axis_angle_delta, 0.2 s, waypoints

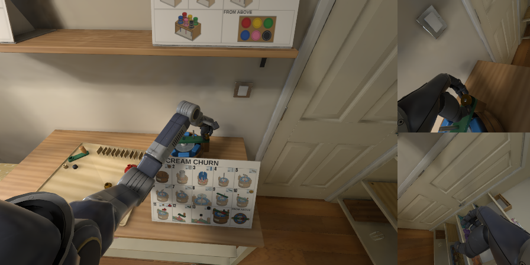R 352 -399 1278, 26 -33 -91, 89 -29 36, 41, tips 15 19 125, 21 75 126, 4 74 125, -12 74 122, -27 77 110. L 651 138 1047, -1 1 -100, -95 32 1, 21, tips 14 -29 124, 23 -66 125, 6 -65 125, -10 -40 60, -21 -40 55. Base. Camera 112 23 1598, 69 20 -69, 28 -96 0

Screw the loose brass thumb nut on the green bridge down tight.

right position: 0.0 0.0 0.0; gripper: 4.1; thumb: 0.0 -0.1 0.0; index: 0.0 0.0 0.0; middle: 0.0 0.0 0.0; ring: 0.0 0.0 0.0; little: 0.0 0.0 0.0
left position: 0.0 -0.1 -0.1; rotation: -0.02 0.00 -1.00 27.5; gripper: 0.7; thumb: 0.1 -1.2 -0.3; index: -0.1 0.8 -0.2; middle: 0.0 0.6 -0.2; ring: 0.0 -0.1 -0.3; little: 0.0 0.1 -0.1
base: 0.0 0.0 0.0
